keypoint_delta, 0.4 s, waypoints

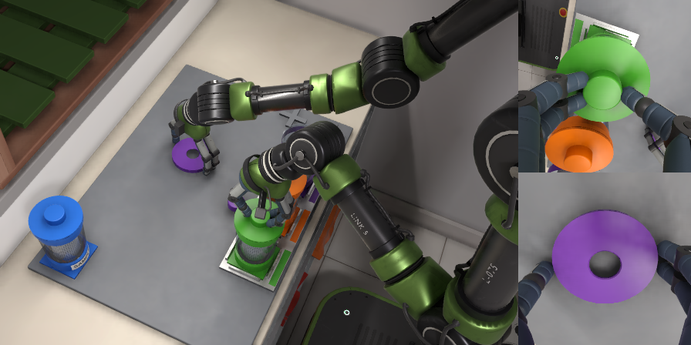R -63 1090 860, 0 100 0, 72 0 -69, 99, tips 0 -59 146, 12 57 146, -12 59 146. L 82 932 597, 0 100 0, -98 0 21, 30, tips 0 23 144, 12 -23 146, -12 -24 146. Base. Camera 1918, 7 80 60, 100 -9 0

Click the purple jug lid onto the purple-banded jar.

R500501500506499495492499507t500501500i500496501m500493501 L500502500486499504514499498t500508501i500492501m500493500 B500500500
